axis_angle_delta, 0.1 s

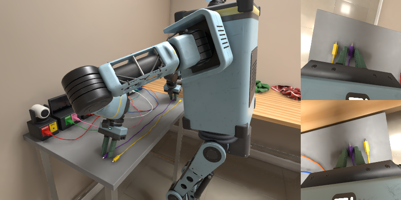R 316 -314 818, 2 -41 -91, -100 -6 0, 23. L 275 390 817, -2 42 -91, 100 6 1, 23. Base. Camera -187 811 1320, 49 -78 -39, -84 -54 4

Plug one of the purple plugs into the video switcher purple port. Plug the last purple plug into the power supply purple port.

right rotation: -0.03 0.01 1.00 0.5; gripper: 0.0
left position: 0.0 0.0 0.0; rotation: 0.01 0.01 1.00 0.5; gripper: 0.0
base: 0.0 0.0 0.0
